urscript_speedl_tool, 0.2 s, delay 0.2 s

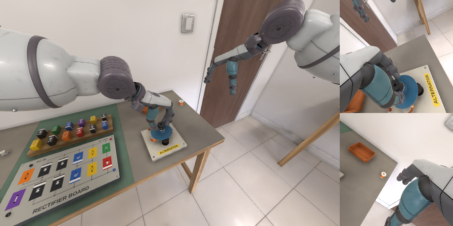R 222 222 478, 0 100 0, -51 0 86, 119, tips 21 -14 152, 30 130 154, 6 130 154. L -38 334 341, 0 100 0, -75 0 -66, 34, tips 22 -30 153, 30 -86 154, 6 -85 155. Base. Head -20 39. Camera 432, 0 63 78, 100 0 0

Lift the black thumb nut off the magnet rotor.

speedl(in_tool([0.000, 0.000, 0.000, 0.00, 0.00, 0.00]), a=5) # right
rq_move(0) # right
set_thumb([0.000, 0.000, 0.000]) # right
set_index([0.000, 0.000, 0.000]) # right
set_middle([0.000, 0.000, 0.000]) # right
speedl(in_tool([-0.001, 0.002, 0.002, 0.01, -0.03, 1.25]), a=5) # left
rq_move(181) # left
set_thumb([0.000, 0.000, 0.000]) # left
set_index([0.000, 0.000, 0.000]) # left
set_middle([0.000, 0.000, 0.000]) # left
set_base([0.000, 0.000, 0.00])
set_head([0.00, 0.00])
